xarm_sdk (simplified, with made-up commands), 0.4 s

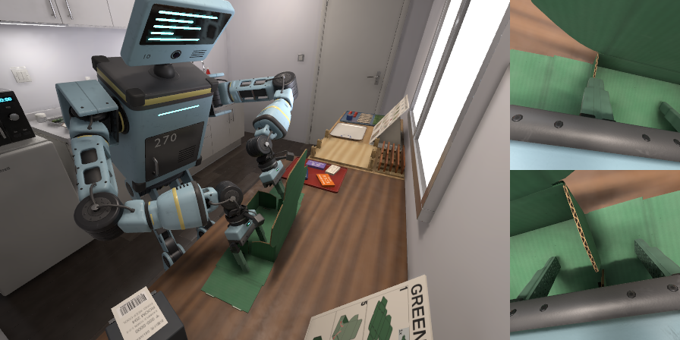R 571 -88 18, 40 8 -91, 21 -98 0, 110. L 529 136 88, 49 13 -86, 25 -97 0, 0. Base. Camera 879 -470 586, -55 68 -49, 78 63 0
right.set_servo_cartesian([570.9, -88.2, 17.7, 179.9, -23.9, 12.1])
right.set_gripper_position(849)
left.set_servo_cartesian([529.5, 135.6, 87.6, -179.9, -30.3, 14.3])
left.set_gripper_position(0)
base.move(0.0, 0.0, 0.0)

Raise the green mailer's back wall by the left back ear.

right.set_servo_cartesian([571.2, -90.8, 4.8, 178.8, -23.8, 12.1])
right.set_gripper_position(541)
left.set_servo_cartesian([535.6, 140.3, 70.2, -179.6, -30.0, 14.6])
base.move(0.1, 0.0, 0.0)
